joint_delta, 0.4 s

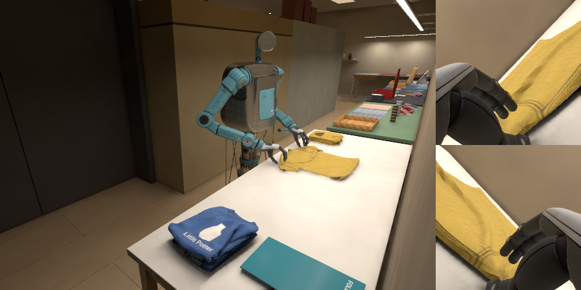R joints -28 32 -14 115 19 -7 0, 337 -203 827, 46 21 -87, 79 36 50, 35, tips 15 22 124, 21 71 125, 4 72 125. L joints -22 27 -26 115 -23 -15 36, 339 127 827, 45 -22 -87, -78 37 -50, 34, tips 15 -22 125, 21 -72 126, 4 -72 125. Torso joints 380. Base. Camera 911 -1473 1413, -60 73 -34, 78 63 -1

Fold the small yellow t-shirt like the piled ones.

R447469538553481445497499t500499499m500500500 L462500503550487443505501t500501500i500500500m500500500 B500500500
